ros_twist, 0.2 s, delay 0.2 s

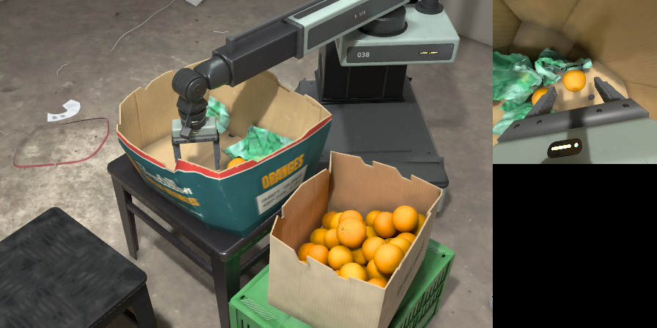R 519 -548 514, 0 0 -100, 9 -100 0, 87. Camera 1711 -391 1563, -75 -2 -66, 0 100 -3

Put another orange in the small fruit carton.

twist: {linear: {x: 0.000, y: 0.000, z: -0.107}, angular: {x: 0.00, y: 0.00, z: 0.00}}
gripper: {position: 0.087}
